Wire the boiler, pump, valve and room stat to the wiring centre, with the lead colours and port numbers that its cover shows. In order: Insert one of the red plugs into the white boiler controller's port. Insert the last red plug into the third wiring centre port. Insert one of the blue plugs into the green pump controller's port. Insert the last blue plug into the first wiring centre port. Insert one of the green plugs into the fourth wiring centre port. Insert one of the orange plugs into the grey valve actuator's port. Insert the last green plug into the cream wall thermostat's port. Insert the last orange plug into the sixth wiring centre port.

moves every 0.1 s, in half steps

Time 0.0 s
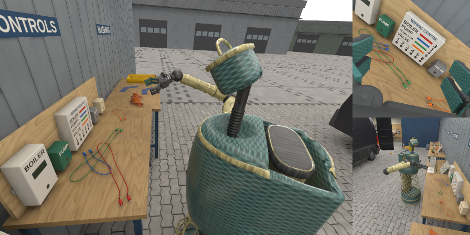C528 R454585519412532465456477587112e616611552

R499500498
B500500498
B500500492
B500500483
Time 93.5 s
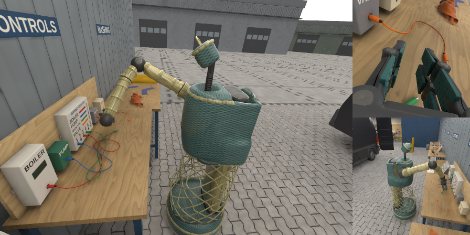C528 R375661532477544587596500526030e430555562

R513506478504538502500e502486398
R512508477504536500500e503492400
R512510477504536500500e504500402
R513514478504538500500e504510406
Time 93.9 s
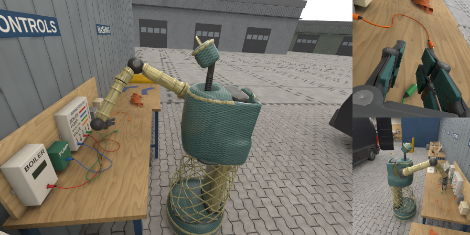C528 R377663527502541591600500498030e431553540

R511518479504536500500e500520418
R509520480504534500500e497526434
R508522486504530500500e496530444
R505522490502524499500e498526454
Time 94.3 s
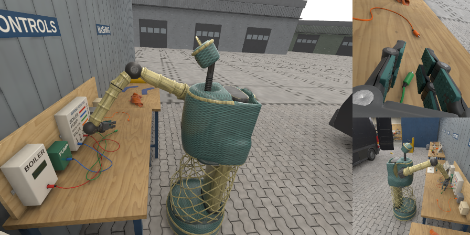C528 R379668523525537589596500474030e430559525

R504518495500518500500e498520466
R502512499500512500500e499514475
R500506500
hold
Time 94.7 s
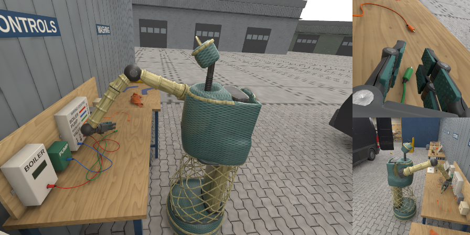C528 R379670523531537587594499466030e430562519

hold
R506508506500502500500
R508518509501506502500
R509530511501510502500
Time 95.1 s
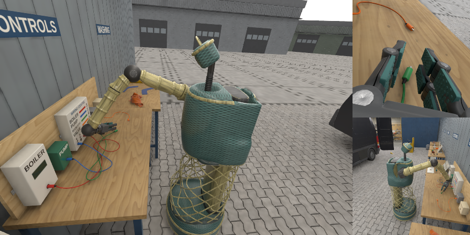C528 R380673524534537587593500464030e429563520

R510536508500512500500
R508534505500508500500
R504528502500504500500
R501520502
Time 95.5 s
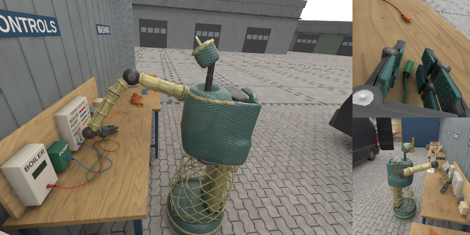C528 R382680525538537585591500459030e427569521

R500512500
R500506500
hold
R501500502500500500470
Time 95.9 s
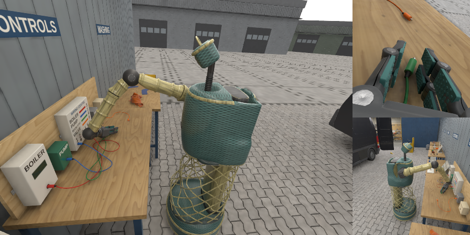C528 R381681525538537585591500459030e426570521

hold
hold
hold
R501500497
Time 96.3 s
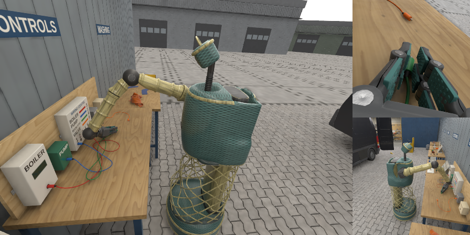C528 R382681525538537585591500459014e426570521

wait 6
R501502502
hold
hold
R509488504e511480487
R521472508500498500500e526454473
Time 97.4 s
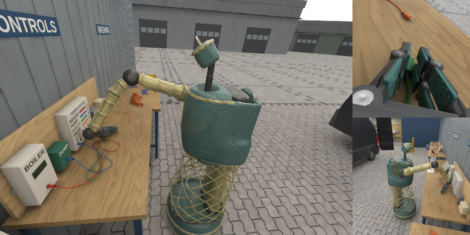C528 R382681526539537584591500459014e427569519

R534448517498488501500e537424484
R540436527497478502500e547400504
R534438545492470502500
R522448555491466501500
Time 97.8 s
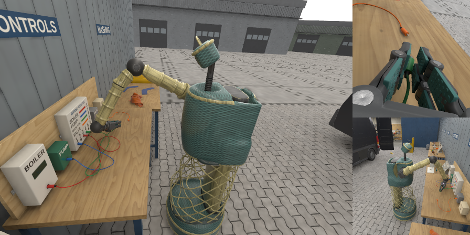C528 R390669532524540588596500473014e437549519

R509460558491466501500
R500472558489466502500
R492482561488464500500
R490486560488464500500
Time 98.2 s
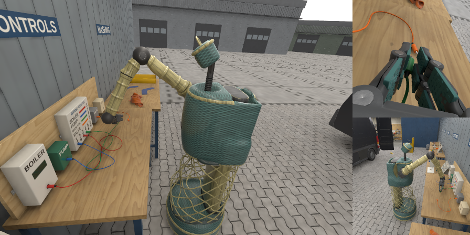C528 R390662545500547588600500500014e445534528

R486490558490464499500
R485494556490464499500
R484496554492464498500
R484498554495464499500e521472562
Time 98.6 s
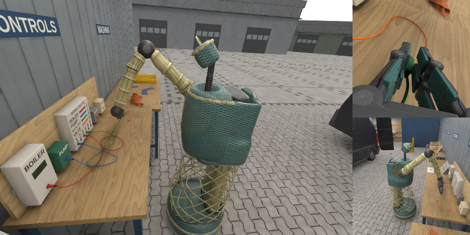C528 R387661558477554581596500527014e451525539

R482498551495464499500e515480580
R482498551495464499500e518480576
R480498552497464499500e519480563
R483498550500462500500
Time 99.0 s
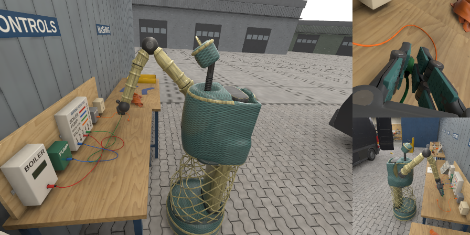C528 R383661569457557570585500552014e455520555

R482498548500462500500
R483498550501462502500
R483498553504464502500
R482498551505464504500
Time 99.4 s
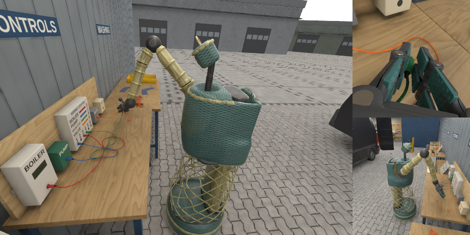C528 R379661580439556556567500574014e459519569

R483498550503462505500
R482500548504462507500
R482500551505464509500
R479500550503464510500
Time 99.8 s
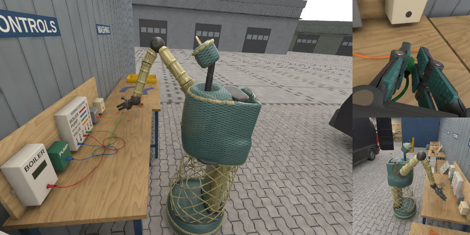C528 R376661589425552540547500588014e464521591

R477500554503464510500e539534622
R474502553503464512500e539544622
R468506555503464512500
R460510554503464512500
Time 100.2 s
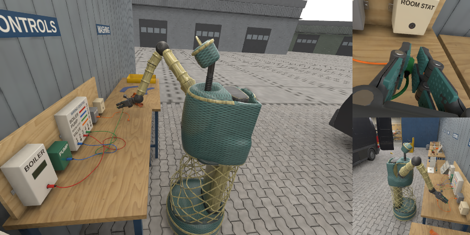C528 R370661602412545517519500598014e473530618

R451512551500466512500
R444516543499466510500
R441518531500470507500e539604607
R444520520500478504500e535610596
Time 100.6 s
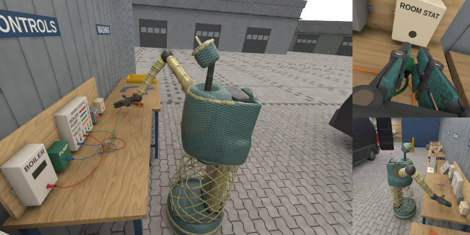C528 R358665610408539494494500600014e481549642

R455514511502488503500e521584565
R471508506e504550530
R484500500e500522512
R493496497498500501500e500508504
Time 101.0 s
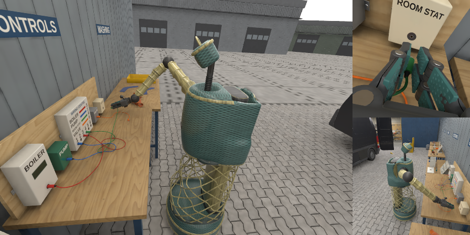C528 R351668612408537489488500599014e484562651

hold
R499500498500500500500
hold
R491500496500498500500
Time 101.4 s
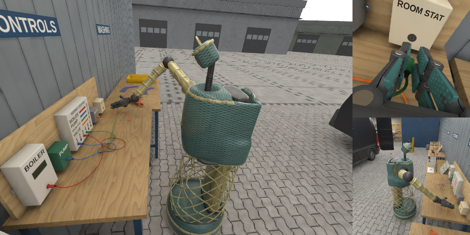C528 R351668612408537489488500599014e483562651

R482498494500496500500
R471500494502494499500e492524507
R461502493502492499500e496540516
R462500495500492500500
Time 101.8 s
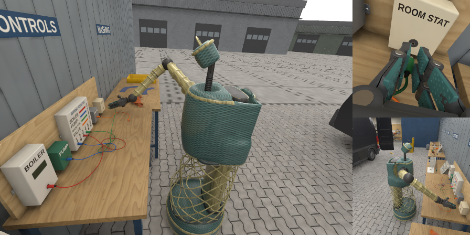C528 R345668610409538485484499599014e482567652

R470498497500492500500
R477496497500494500500
R481498495500496500500
R484498496
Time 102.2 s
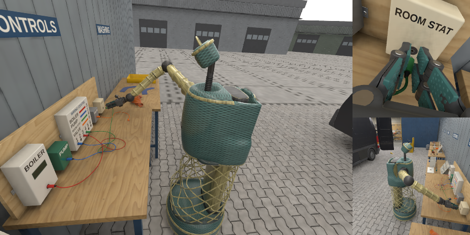C528 R339668610409538481480500598014e480572653

R486500497
R489498497
R490498495
R490498495
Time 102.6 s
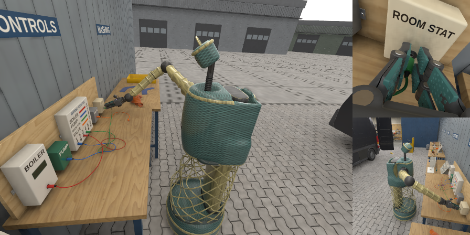C528 R336668609410538481479500598014e478573652

R491498496
R490498499
R485498498
R479500496500500504500
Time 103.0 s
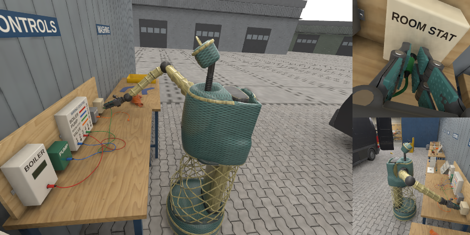C528 R334668609410539481479500598014e477573652

R474500495500500507500
R471498494e492532507
R468498494e492534507
R471498494500500507500e493526504
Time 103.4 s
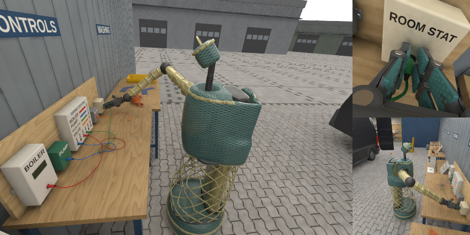C528 R333669609410538481480500598015e476576653

Re491520501
hold
hold
R488496496
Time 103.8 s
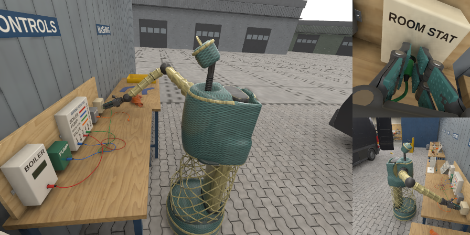C528 R333669609409537481480500598014e476577653

R501496497
R521496499500500504500
R543496502501502502500
R563496504499504498500
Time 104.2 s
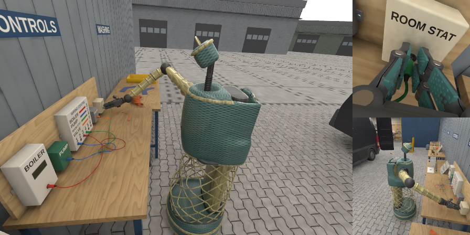C528 R336669609408536482480499598014e480576655

R560494506499508498500
R548498506501508497500e520462498
R543500505501508497500e516462495
R533496504501506497500e512476497
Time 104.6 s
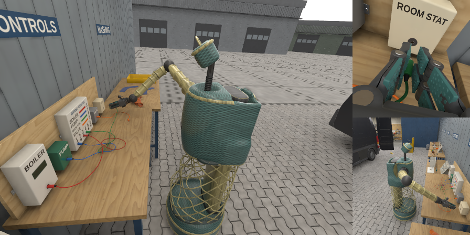C528 R347668611408537486485500599014e486570656

R522496501
R509500499
R502500499500502500500
hold
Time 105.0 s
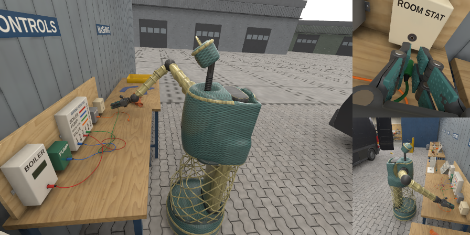C528 R351668612408538489488500599014e487568656

hold
hold
hold
hold
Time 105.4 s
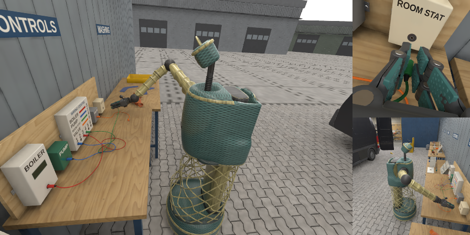C528 R351668611408538489488500599014e487568656

R511500491
R522500482500504500500
R527502479500514500500
R530504477501526497500
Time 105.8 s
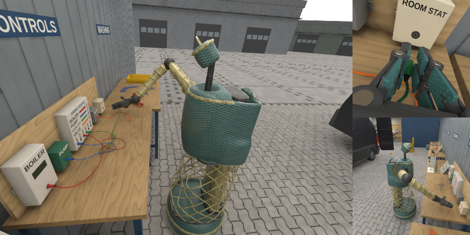C528 R355669608407538496495500600014e486565654

R530502477501534497500e449438435
R530502480501536497500e443444429
R526502482501536497500e444454431
R524502481501538497500e443466434
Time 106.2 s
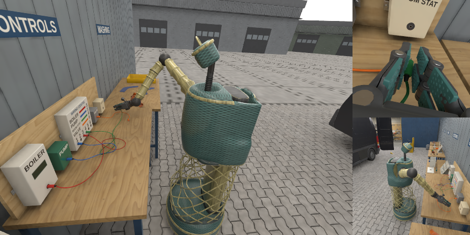C528 R362669604410540519521500598014e475554641

R521504480501538497500e445476435
R521504480500536500500e446482437
R523504479500536500500e448490441
R521502480500538500500e450496444
